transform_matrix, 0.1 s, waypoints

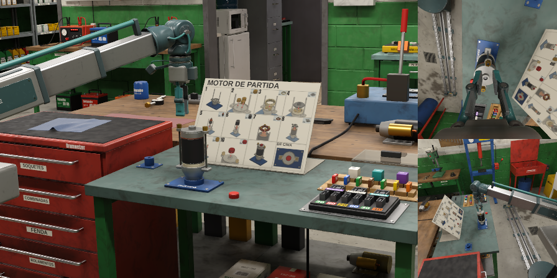R 374 669 1108, 0 0 -100, -20 98 0, 21. Base. Camera 1421 -1046 1480, -48 85 -22, 88 48 -3
matrix: -0.979 -0.203 0.000 0.374 -0.203 0.979 0.000 0.669 0.000 0.000 -1.000 1.108; gripper: 0.021
base: 0.000 0.000 0.000

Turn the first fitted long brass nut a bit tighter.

matrix: -0.957 -0.289 -0.001 0.361 -0.289 0.957 0.000 0.669 0.001 0.000 -1.000 1.086
